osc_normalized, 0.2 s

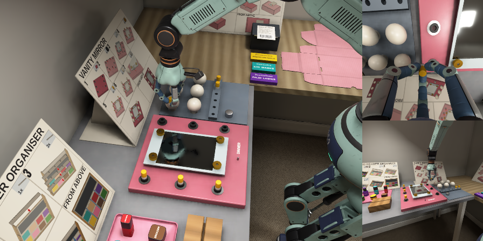R 583 -47 99, 0 -1 -100, 54 84 -1, 10, tips 0 -13 146, 11 6 146, -11 7 146. Base. Camera 407 822 841, 12 -72 -68, -99 -17 1

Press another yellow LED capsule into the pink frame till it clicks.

[0.116, 0.132, -0.083, 0.000, -0.001, 0.011, 1.00, 0.000, 0.004, -0.006, -0.011, -0.008, -0.012, 0.011, -0.008, -0.005, 0.000, 0.000, 0.000]
